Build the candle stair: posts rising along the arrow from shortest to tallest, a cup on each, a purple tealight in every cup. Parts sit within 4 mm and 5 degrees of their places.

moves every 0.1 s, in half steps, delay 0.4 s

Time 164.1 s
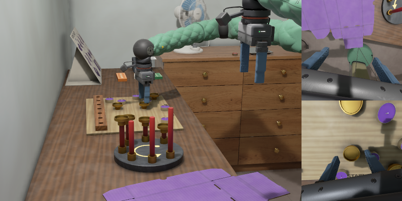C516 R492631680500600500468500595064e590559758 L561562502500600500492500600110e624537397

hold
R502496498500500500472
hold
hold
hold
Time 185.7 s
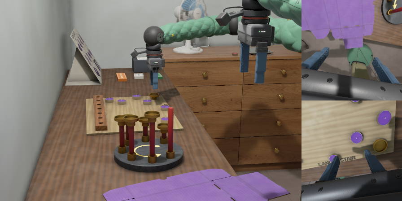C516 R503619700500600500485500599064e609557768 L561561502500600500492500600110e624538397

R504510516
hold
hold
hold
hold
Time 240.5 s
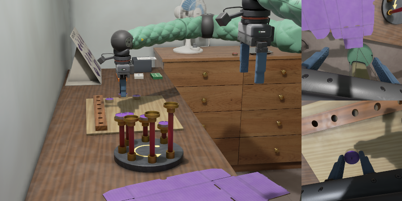C516 R472615653500600500485500599036e564554737 L561561502500600500492500600110e624537397

R514474398
R514472396
R514472400e452484426
R516474398
R514476400
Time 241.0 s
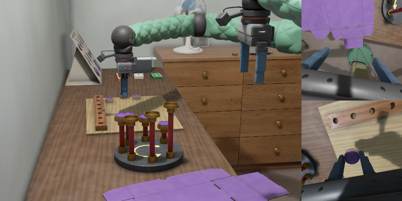C516 R475608624500600500485500599036e552551722 L561562501500600500492500600110e624538397

R514478400
R514476400
R514476402500500500500
R514476400
R514478400e468488407
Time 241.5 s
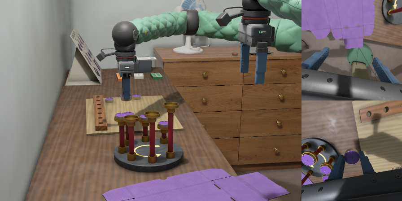C516 R478602595500600500485500599036e541547703 L561562501500600500492500600110e624538397

R514480400
R514480400
R516484398
R514488402
R512496420
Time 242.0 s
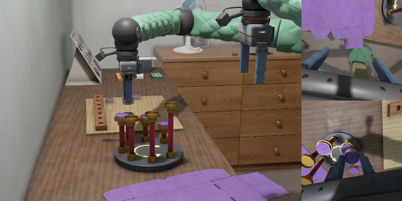C516 R481596567500600501485500599036e532543680 L561562501500600500492500600110e624538397

R509504451
R506506475
hold
hold
hold
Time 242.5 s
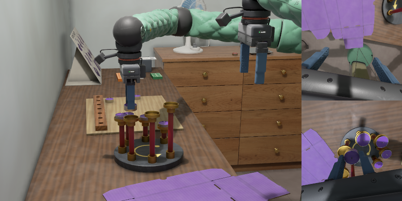C516 R484594541500600501485499599036e528543660 L561562501500600500492500600110e624537398

hold
hold
hold
R503498506
hold
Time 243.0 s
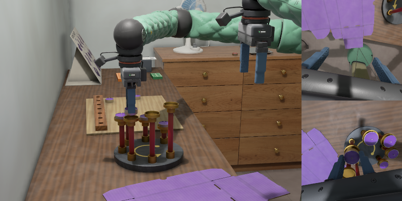C516 R485595539500600500485500599036e528543659 L561562501500600500492500600110e624537398

hold
hold
hold
R502498502
R502502502
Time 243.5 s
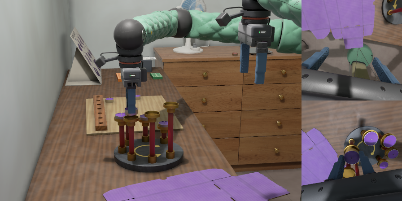C516 R485595540500600500485500599036e528543659 L561562501500600500492500600110e624537398

R500506502
R500508502
R502508502
R504508502
R502506502
R502506502
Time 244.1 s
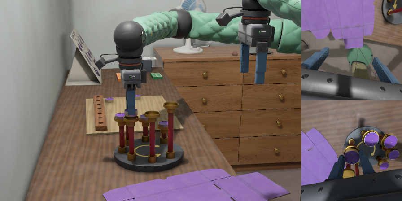C516 R484597540500600500485500599036e528544659 L561562501500600500492500600110e624537398

R502504502
hold
hold
hold
R502498502500500500520
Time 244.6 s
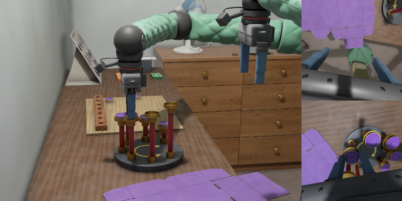C516 R485600540500600500485500599036e528545659 L561562501500600500492500600110e624537398

hold
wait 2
R502488504
R502472504
R501462508
R500462520
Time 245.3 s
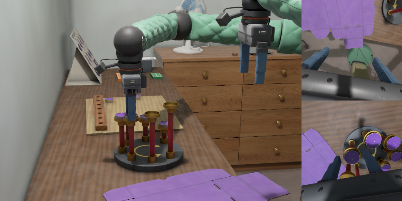C516 R485600539500600500485500599056e528545659 L561562501500600500492500600110e624537398

R492470545500502500500
R486486576e507498548
R484500598500502500500e511506567
R483506606500504500500e513514573
R482512604500504500500e518516575
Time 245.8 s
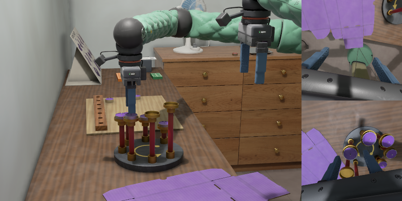C516 R484593542500600500485500599056e529542663 L561562501500600500492500600110e624537398

R481512606500504500500
R481512606
R482512602500502500500
R482514604500504500500
R481516606
